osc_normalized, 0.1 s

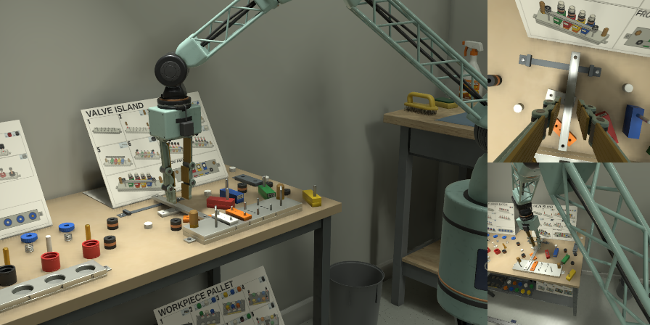R 221 -863 59, 0 0 -100, -82 57 0, 38. Base. Camera 1758 -305 621, -93 -23 -28, -23 97 -2

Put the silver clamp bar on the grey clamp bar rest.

[0.003, 0.002, -0.043, 0.000, 0.000, 0.000, 0.56, 0.000, 0.000, 0.000]
